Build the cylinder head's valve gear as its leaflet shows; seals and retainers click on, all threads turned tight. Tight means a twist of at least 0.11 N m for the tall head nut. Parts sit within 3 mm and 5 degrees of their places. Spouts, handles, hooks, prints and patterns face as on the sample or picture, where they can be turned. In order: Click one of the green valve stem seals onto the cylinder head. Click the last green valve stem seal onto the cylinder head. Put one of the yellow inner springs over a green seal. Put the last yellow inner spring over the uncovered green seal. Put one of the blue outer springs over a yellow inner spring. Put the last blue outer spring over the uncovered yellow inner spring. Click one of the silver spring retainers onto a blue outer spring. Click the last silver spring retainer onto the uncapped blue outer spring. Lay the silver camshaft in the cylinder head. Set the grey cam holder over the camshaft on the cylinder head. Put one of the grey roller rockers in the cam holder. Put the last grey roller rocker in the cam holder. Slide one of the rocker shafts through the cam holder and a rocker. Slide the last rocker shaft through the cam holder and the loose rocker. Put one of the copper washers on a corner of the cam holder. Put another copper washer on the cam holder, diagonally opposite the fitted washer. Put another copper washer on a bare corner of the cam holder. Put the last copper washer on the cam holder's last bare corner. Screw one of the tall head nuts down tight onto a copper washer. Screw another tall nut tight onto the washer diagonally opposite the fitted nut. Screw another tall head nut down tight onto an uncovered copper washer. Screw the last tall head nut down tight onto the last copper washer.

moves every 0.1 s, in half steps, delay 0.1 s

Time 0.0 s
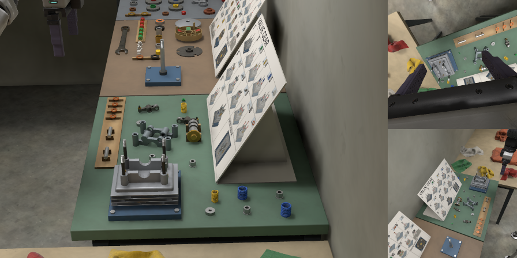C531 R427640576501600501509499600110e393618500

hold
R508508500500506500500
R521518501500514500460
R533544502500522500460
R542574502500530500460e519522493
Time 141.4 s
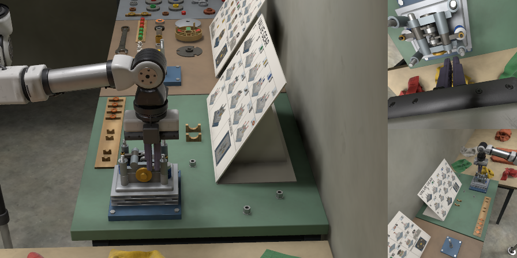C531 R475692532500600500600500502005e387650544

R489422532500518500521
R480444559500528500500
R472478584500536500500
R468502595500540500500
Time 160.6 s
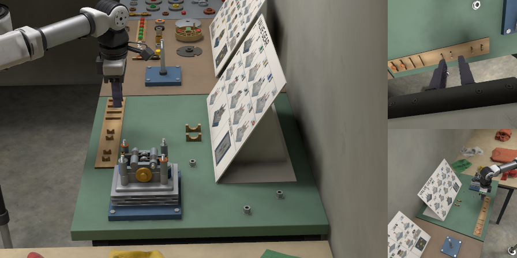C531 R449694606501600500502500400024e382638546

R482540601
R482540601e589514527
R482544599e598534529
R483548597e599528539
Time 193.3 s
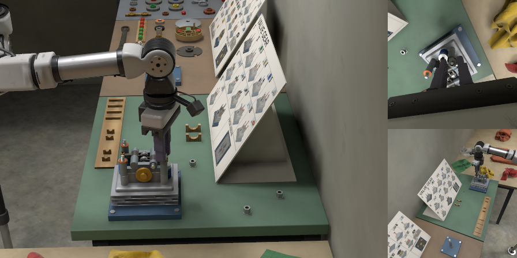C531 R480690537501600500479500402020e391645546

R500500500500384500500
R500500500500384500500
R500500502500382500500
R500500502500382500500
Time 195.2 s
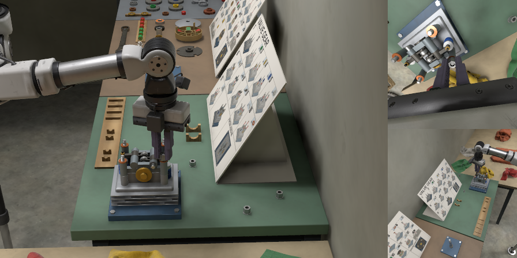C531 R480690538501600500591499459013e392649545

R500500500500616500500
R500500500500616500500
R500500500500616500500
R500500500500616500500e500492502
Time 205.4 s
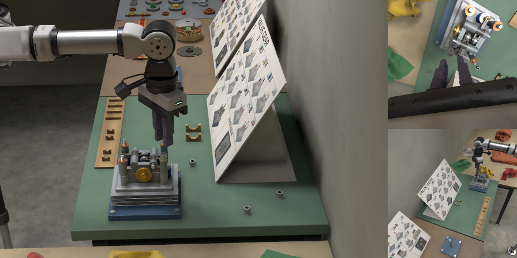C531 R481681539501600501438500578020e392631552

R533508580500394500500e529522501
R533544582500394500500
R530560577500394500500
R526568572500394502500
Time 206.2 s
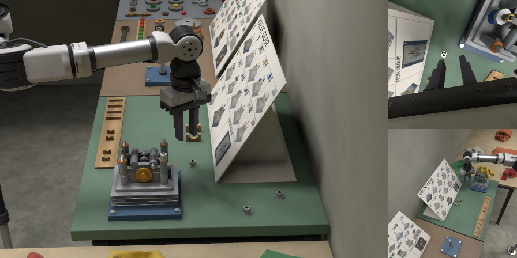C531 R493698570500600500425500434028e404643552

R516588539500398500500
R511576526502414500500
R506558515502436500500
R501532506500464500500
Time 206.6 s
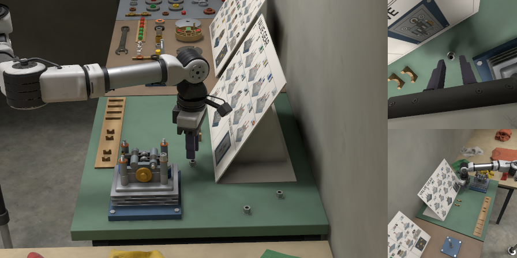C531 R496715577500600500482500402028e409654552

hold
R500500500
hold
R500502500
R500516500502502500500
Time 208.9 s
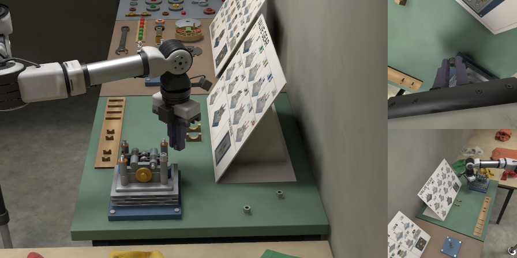C531 R487706572500600500575500434013e399652547

R463458476500414500500e466500488
R463460476500414502500
R461462475500414502500
R458462473500414502500e461478493
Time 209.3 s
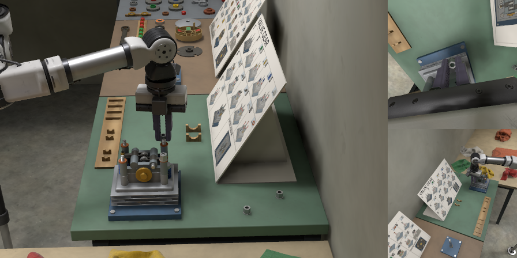C531 R479697566501600500600499491013e391651545

R458462473500414500500e453468495
R458464473500414500500e458476496
R458466471500414500500e454470499
R456470472500414502500e454474499
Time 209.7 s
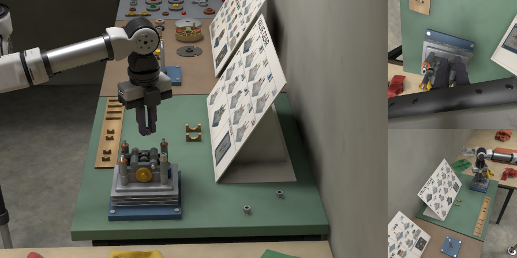C531 R469688560501600500582499557013e382647543

R454476472500414500500e453494495
R456488472500418500500
R470510479500438500500
R485528491499460502500
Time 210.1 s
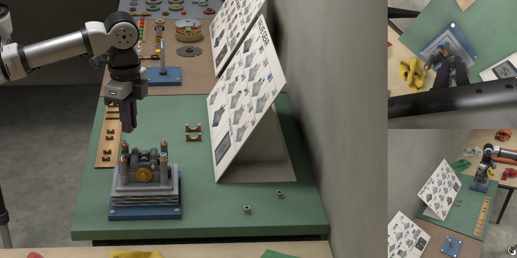C531 R460683554501600500535499594013e372645542

R496524499498482500500
R500510500500494500500
R500500498
hold
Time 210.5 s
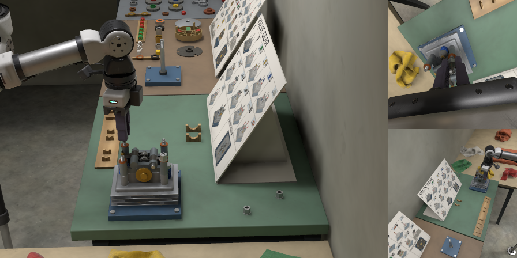C531 R458687553501600500517500599013e370649541

R500500500
R498502500
R498504500
R500508500
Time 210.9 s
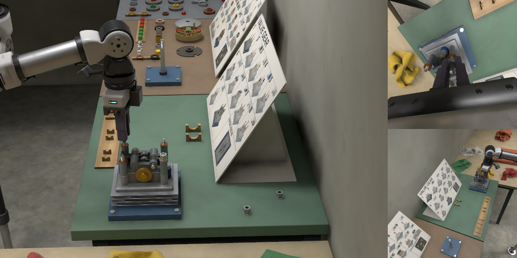C531 R458687553501600500517500599013e370649541

R500510500
R500510500
R500510500
R500510500
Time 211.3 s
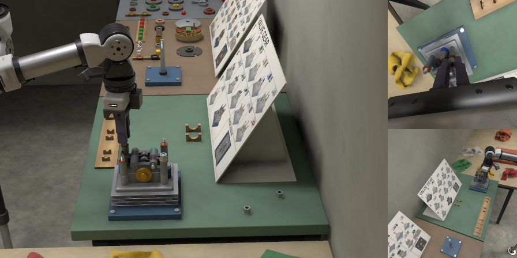C531 R458689553501600500517500598013e370650541

R500508500
R500506500
hold
hold
R500502500500546500500
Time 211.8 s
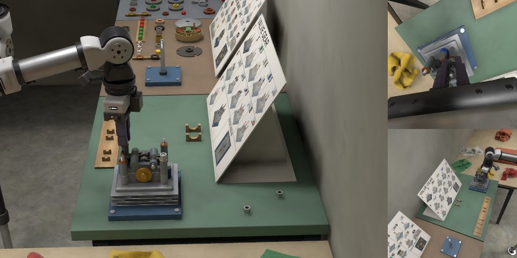C531 R458690553501600500517500598013e370650541

R500502500500594500500
R498502500500616500500
R498502500500616500500
R498502500500616500500
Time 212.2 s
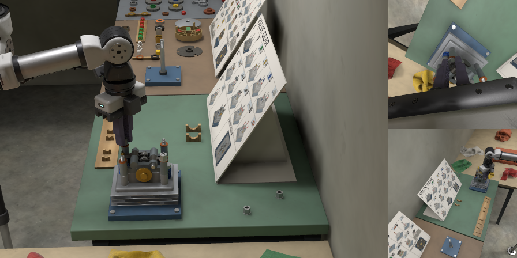C531 R458690553501600500572499569013e369647542

R498502500500616500500
R498502500500616500500e494466510
R498502500500616500500
R498502499500618500500
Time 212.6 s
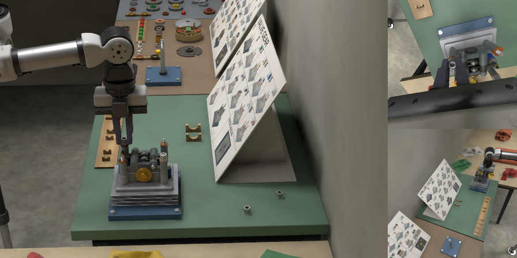C531 R458690553501600500600499504013e368642543

R498502499500618500500
R498502499500616500500e496496501
R498502500500616500500
R498502500500616500500e499510496
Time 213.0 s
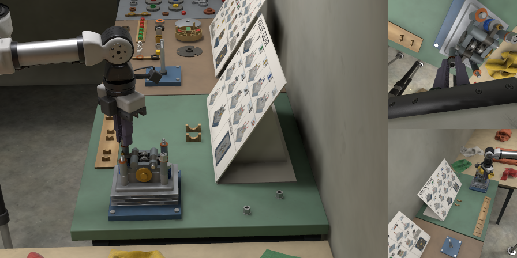C531 R458690553501600500562500421013e368637545

R498502500500616500500e498504499
R498502499500616500500e496498501
R498502500500618500500e498502499
R498502500500618500500
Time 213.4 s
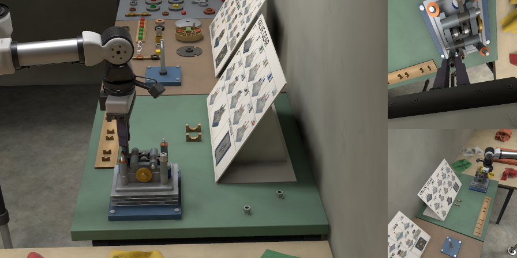C531 R458690553501600500483500401013e368637545

R498500500500616500500e498500500
R498500500500616500500e498504499
R498500500500616500500e498502499
R498500500500616500500e497508497
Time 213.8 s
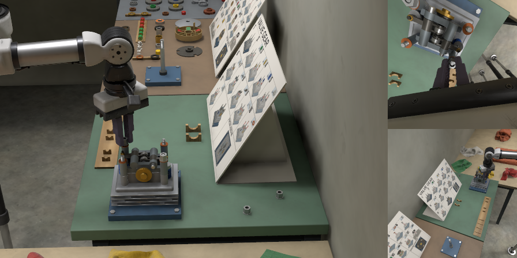C531 R458690553501600500415501447013e368637545

R498500500500616500500
R498500500500618500500e498498500
R498500500500610500510e498502499
R498500500500570500507
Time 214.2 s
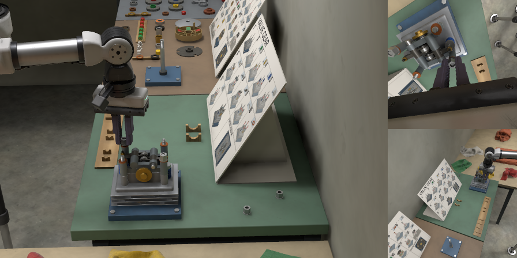C531 R458690553501600500404501527013e368636545

R498500500500528500500
hold
hold
hold
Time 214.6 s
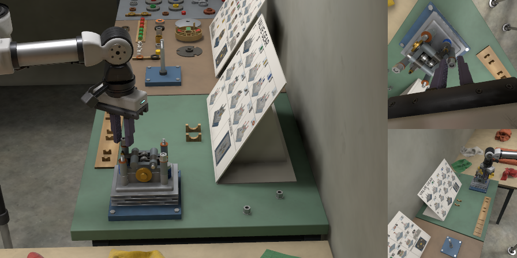C531 R458690553501600500412501547020e368637545

R500500500500492500500
R500500500500452500500
R500500500500410500500
R500500500500388500500
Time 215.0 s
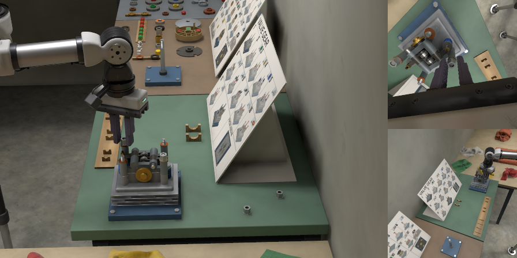C531 R458690553501600500404501527020e368638544

R500500500500384500500
R500500502500384500500e506536490
R502500500500384500500
R502500500500384500500
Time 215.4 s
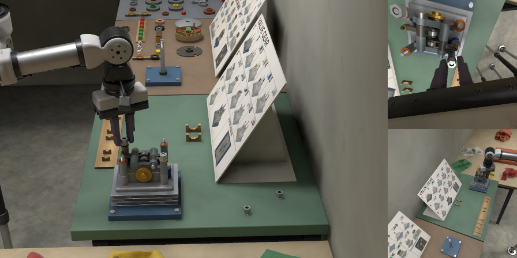C531 R458690553501600500415501447020e369644542

R500500500498384500500
R500500502500382500500e504506499
R500500500500382500500e500492502
R500500500500384500500
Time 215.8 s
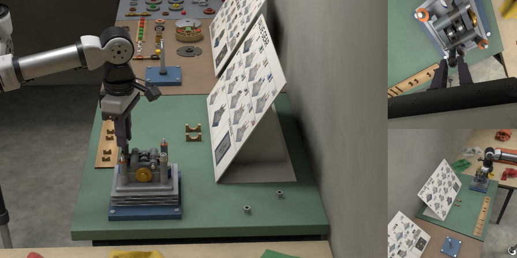C531 R458690553501600500473500404020e370648541

R500500500500384500500e500508498
R500500500500384500500e496494501
R500500500500384500500
R500500500500384500500
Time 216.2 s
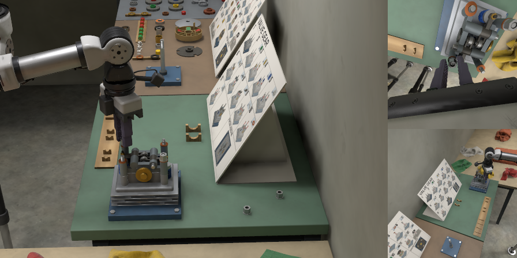C531 R458690553501600500562500421020e369648541

R500502500500384500500e500494502
R500502500500384500500
R498498500498384500500
R500498500500382500500e500498500
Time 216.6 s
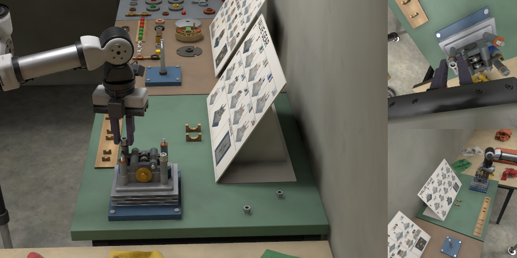C531 R458690553501600500600499493020e369648541

R500500500500390500500e497484503
R500500500500430500500
hold
R502500500500496500500
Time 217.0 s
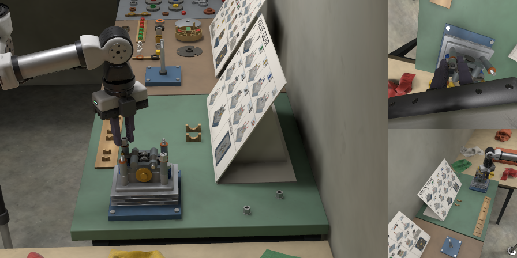C531 R458690553501600500585499553020e369647542

R500500500500500500480
hold
hold
hold
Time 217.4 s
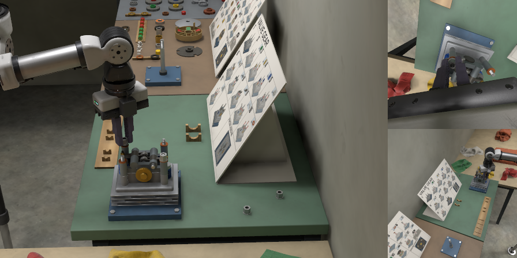C531 R458690553501600500585499553014e369648542

hold
hold
R500500498500544500500
R500500498500588500500
R500500498500608500500
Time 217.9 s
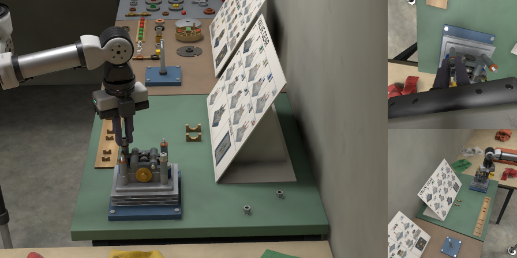C531 R458690553501600500594499535013e369647542

R500500498500610500500
R498500499500612500500
R498500499500612500500e495464512
R498500499500610500500
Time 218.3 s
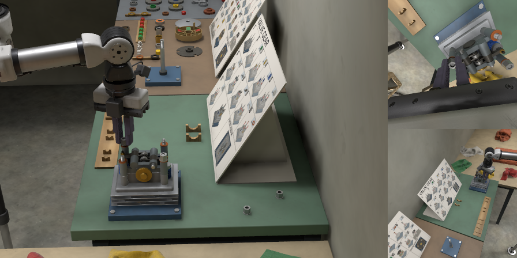C531 R458690553501600500591499458013e368642543

R498500499500610500500
R496500499500612500500e496498501
R496500499500612500500
R496500499500610500500e498504499
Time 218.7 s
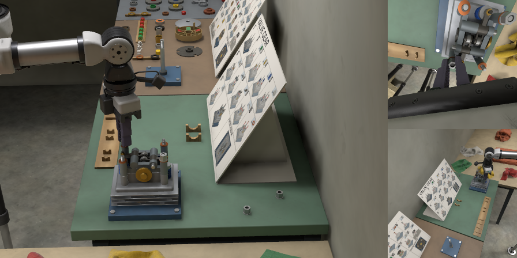C531 R458690553501600500534499406013e368636545

R496500499500610500500e498502499
R496500499500610500500
R496500501500610500500e498504499
R496500501500612500500e500506498
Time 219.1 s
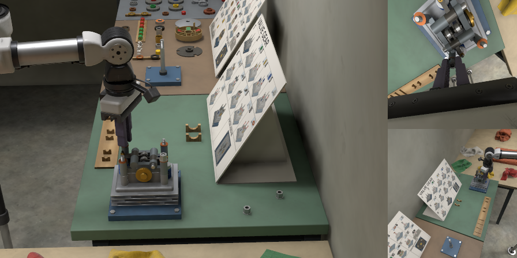C531 R459690553501600500467500406013e368636545

R496500501502612500500e498498500
R496500501502610500500e500502498
R496500501500610502500e500500500
R496500501500610502500e501508498
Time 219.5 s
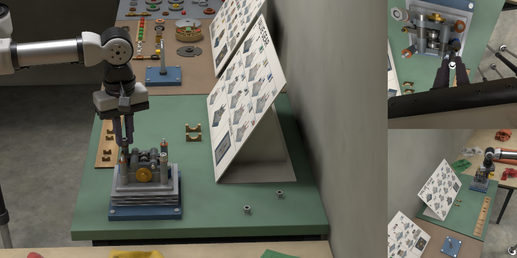C531 R458690553501600500409501458013e368637545

R497500503502610500500e500506498
R497500503502610500500e498498500
R499498502502610500500e500504498
R499498502500612500500
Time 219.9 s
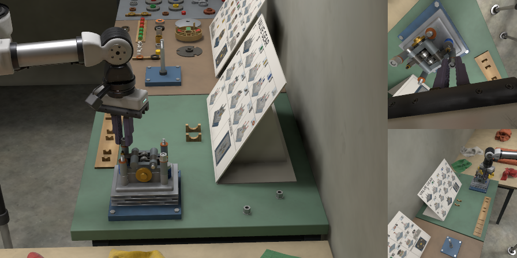C531 R458690553501600500406501534013e368637545

R499498502502604500510e500484506
R498498500502566500507
R498498500500526500500
hold
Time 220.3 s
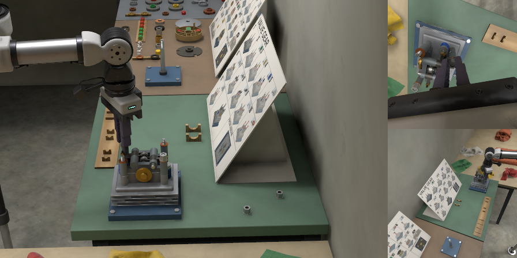C531 R458690553501600500450500586013e367635545

hold
hold
R502502500500492500500
R502502500500452500500
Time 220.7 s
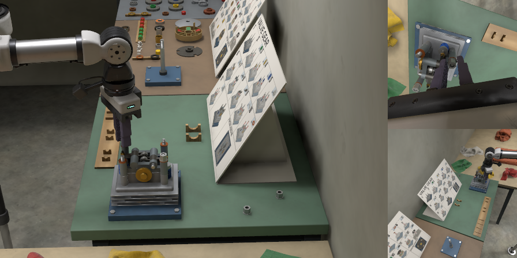C531 R458690553501600500450501587020e367634546

R500500502500410500500
R500500500500388500500
R500500500500384500500
R500500500500384500500e505538488
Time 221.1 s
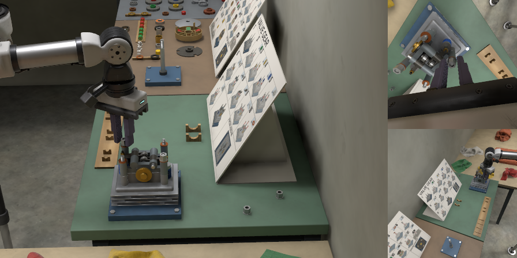C531 R458690553501600500408501540020e368639544

R500500500498384500500
R500500500498384500500
R500500500500384500500
R500500500500384500500
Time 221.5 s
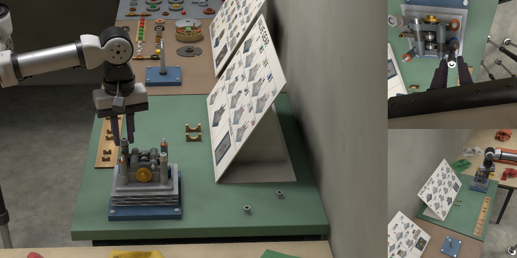C531 R458690553501600500409501459020e369645542

R500500500500384500500e506508499
R500500502498382500500e502494501
R500500500498384500500
R500500500500384500500e504506499
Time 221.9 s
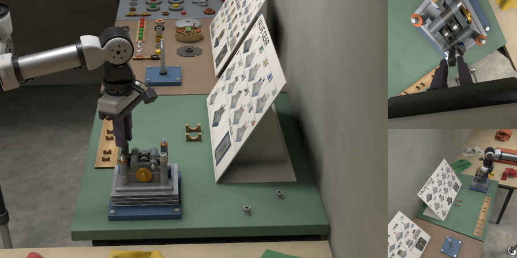C531 R458690553501600500469500405020e369648541

R500500500500384502500e500492502
R500500500500384500500
R500500500500384500500
R500500500500382500500e500492502
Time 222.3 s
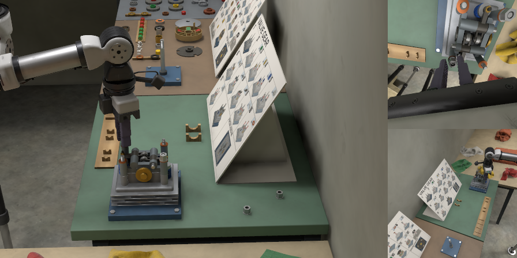C531 R458690553501600500550499413020e369648541

R500500500500382500500
R500498500500384500500
R500500500500392500500
R502502500500430500500
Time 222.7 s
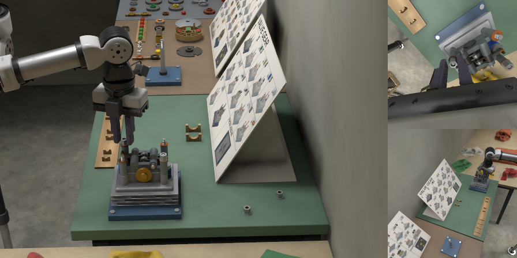C531 R458690553501600500598499479020e369649541

R500500500500472500500
hold
R500500500500500500480
hold
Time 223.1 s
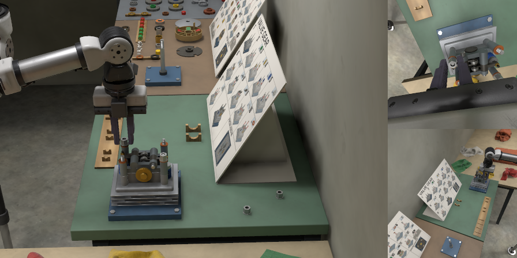C531 R458690553501600500600499500020e370651541

hold
hold
hold
hold
R498500500500548500500
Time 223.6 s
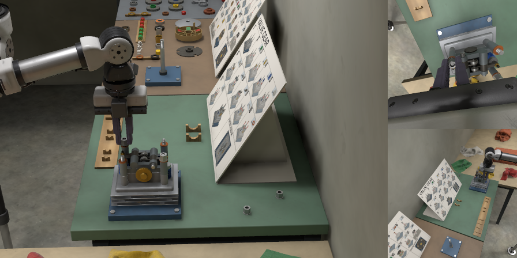C531 R458690553501600500600499500013e370651541

R498500500500594500500
R498500500500616500500
R498500499500616500500e494466508
R498500499500618500500
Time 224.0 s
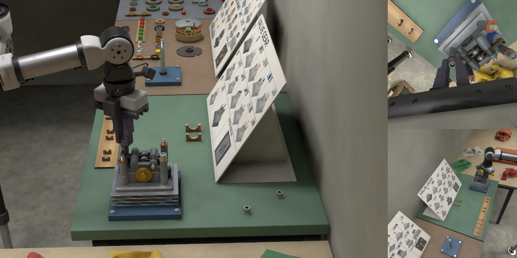C531 R458690553501600500581499441013e369648542

R498500499500618500500
R498500499500618500500
R496500499500618500500
R496500499500618500500
